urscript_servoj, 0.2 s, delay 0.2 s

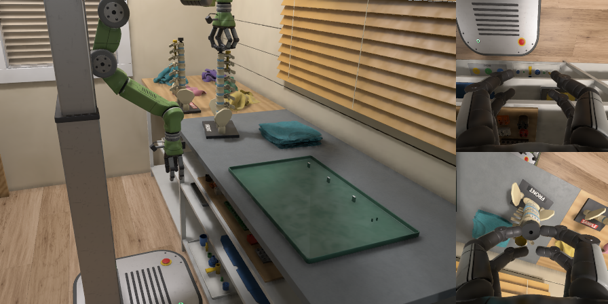R joints -53 72 -7 36 136 126 76, 461 314 1095, 0 0 -100, -40 92 0, 22, tips 19 -20 131, 18 18 131, -18 13 129, -18 -14 129. L joints -4 -18 -12 85 162 65 76, 208 190 634, 0 0 -100, 0 100 0, 59, tips 18 38 146, 18 -38 147, -18 -38 147, -18 38 147. Torso joints 826. Base. Camera -92 -1198 1320, 33 86 -39, 94 -35 2
servoj([-0.9307, 1.2624, -0.1201, 0.6245, 2.3654, 2.1959, 1.3190]) # right
rq_move(210) # right
set_thumb([0.019, -0.020, 0.131]) # right
set_index([0.018, 0.018, 0.131]) # right
set_middle([-0.018, 0.013, 0.129]) # right
set_ring([-0.018, -0.014, 0.129]) # right
servoj([-0.0689, -0.3113, -0.2085, 1.4884, 2.8314, 1.1368, 1.3299]) # left
rq_move(135) # left
set_thumb([0.018, 0.038, 0.146]) # left
set_index([0.018, -0.038, 0.147]) # left
set_middle([-0.018, -0.038, 0.147]) # left
set_ring([-0.018, 0.038, 0.147]) # left
set_torso([0.826])
set_base([0.000, 0.000, 0.0000])

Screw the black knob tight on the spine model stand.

servoj([-0.9173, 1.1587, -0.0790, 0.7748, 2.2613, 2.3523, 2.1218]) # right
rq_move(240) # right
set_thumb([0.019, -0.017, 0.129]) # right
set_index([0.018, 0.013, 0.128]) # right
set_middle([-0.018, 0.012, 0.129]) # right
set_ring([-0.018, -0.012, 0.129]) # right
servoj([-0.0693, -0.3122, -0.2085, 1.4892, 2.8315, 1.1362, 1.3305]) # left
set_base([0.000, 0.000, -0.0001])
